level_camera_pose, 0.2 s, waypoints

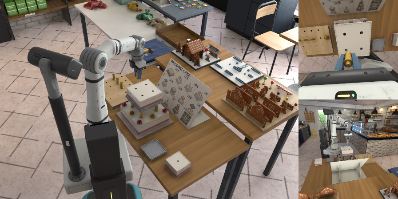R -60 983 1336, 1 100 1, 55 1 -83, 23. Base. Camera 1330, 0 66 75, 100 -1 0
R485746584501600501555501417023 B500500500

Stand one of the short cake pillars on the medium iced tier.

R490742574501600500555500416000 B499500500
